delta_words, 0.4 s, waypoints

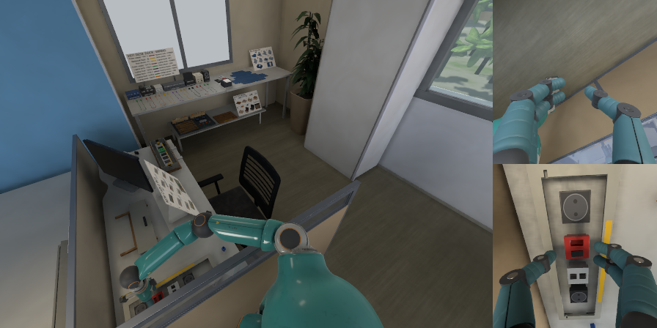R -421 991 278, 0 100 1, -54 -1 84, 56, tips 0 -37 146, 12 36 146, -12 36 146. L -244 698 -374, -1 100 -1, -99 0 14, 28, tips 0 23 145, 12 -23 147, -12 -23 147. Base. Camera 1815, -2 66 75, 100 3 0

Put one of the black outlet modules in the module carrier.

R right 4 down 42 away 7 cw 1 open 1t500500500i500500500m500500500 L right 0 open 1t500500500i500500500m500500500 B500500500
